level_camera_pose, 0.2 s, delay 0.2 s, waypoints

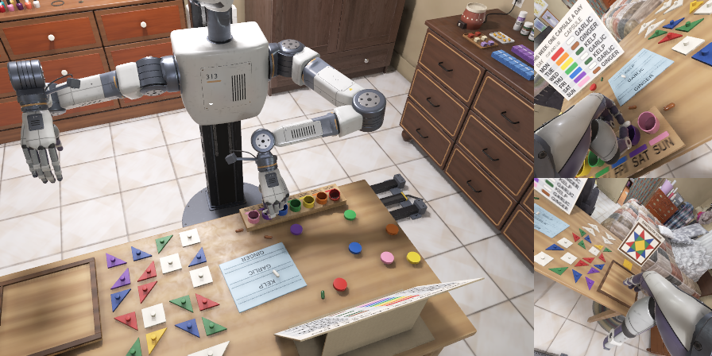R -531 747 798, 0 100 0, 27 0 -96, 96, tips 15 -12 123, 21 106 124, 4 106 125, -13 107 122, -28 104 102. L 17 976 827, 0 100 -1, -32 1 95, 0, tips 18 -36 106, 19 -57 108, 7 -44 68, -10 -42 60, -22 -41 55. Base. Camera 1025, 1 71 71, 100 -1 0
R367687450500600500527500404096t500500500i500500500m500500500r500500500l500500500 L504744457500600499468501595000t500500500i500500500m500500500r500500500l500500500 B500500500

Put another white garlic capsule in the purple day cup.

L505747459500600500466500594000t500498499i500501499m500501500l501500501
